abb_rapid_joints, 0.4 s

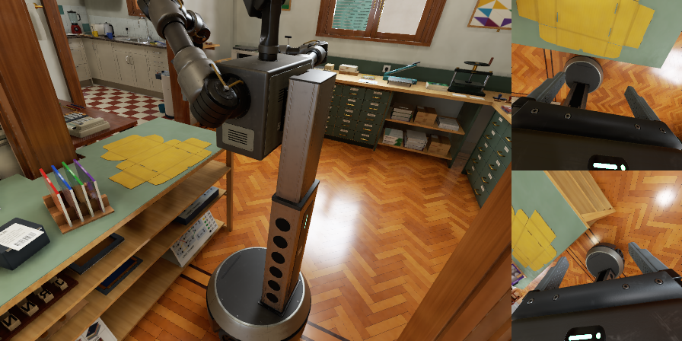R joints 18 99 -24 106 -66 20 131, 380 -561 1016, 21 29 -94, -37 -86 -35, 110. L joints 130 -14 -112 88 -59 40 -165, 448 -89 1140, 0 0 -100, 0 -100 0, 110. Torso joints 774. Base. Camera -362 818 1479, 40 -76 -52, -87 -49 5
T_ROB_R: MoveAbsJ [18.4,98.6,-23.8,105.8,-66.5,19.6,130.9], vmax, fine, tool0;
T_ROB_R: g_MoveTo 110.0;
T_ROB_L: MoveAbsJ [129.6,-13.7,-111.6,87.6,-58.9,39.5,-165.0], vmax, fine, tool0;
T_ROB_L: g_MoveTo 110.0;
Set_torso [774.5];
Set_base [0.0,0.0,0.0];

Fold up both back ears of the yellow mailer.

T_ROB_R: MoveAbsJ [36.5,82.9,-39.3,102.7,-68.5,15.5,131.9], vmax, fine, tool0;
T_ROB_L: MoveAbsJ [129.5,-13.7,-111.7,87.6,-58.9,39.4,-165.0], vmax, fine, tool0;
